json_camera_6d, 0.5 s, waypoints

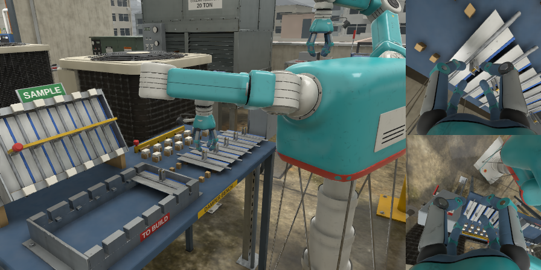R 455 -323 1153, 1 94 34, -82 20 -54, 40, tips 0 -27 123, 26 0 123, 0 26 123, -26 0 123. L 6 42 1095, 2 94 34, -83 -18 53, 40, tips 0 26 123, 26 0 123, 0 -27 123, -26 0 123. Base. Camera 488, -1 -94 -34
{"right": {"position": [0.455, -0.323, 1.153], "rotation": [0.572, 0.275, -0.772, -0.820, 0.200, -0.536], "gripper": 0.040, "thumb": [0.000, -0.027, 0.123], "index": [0.026, 0.000, 0.123], "middle": [0.000, 0.026, 0.123], "ring": [-0.026, 0.000, 0.123]}, "left": {"position": [0.006, 0.042, 1.095], "rotation": [-0.564, 0.290, -0.773, -0.826, -0.180, 0.535], "gripper": 0.040, "thumb": [0.000, 0.026, 0.123], "index": [0.026, 0.000, 0.123], "middle": [0.000, -0.027, 0.123], "ring": [-0.026, 0.000, 0.123]}, "base": [0.000, 0.000, 0.000]}

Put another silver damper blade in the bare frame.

{"right": {"position": [0.455, -0.323, 1.153], "rotation": [0.572, 0.275, -0.772, -0.820, 0.200, -0.536], "gripper": 0.040, "thumb": [0.000, -0.027, 0.123], "index": [0.027, 0.000, 0.123], "middle": [0.000, 0.027, 0.123], "ring": [-0.027, 0.000, 0.123]}, "left": {"position": [0.005, 0.060, 1.103], "rotation": [-0.564, 0.290, -0.773, -0.826, -0.180, 0.535], "gripper": 0.016, "thumb": [0.000, 0.015, 0.123], "index": [0.014, 0.000, 0.122], "middle": [0.000, -0.014, 0.122], "ring": [-0.014, 0.000, 0.122]}, "base": [0.000, 0.000, 0.000]}
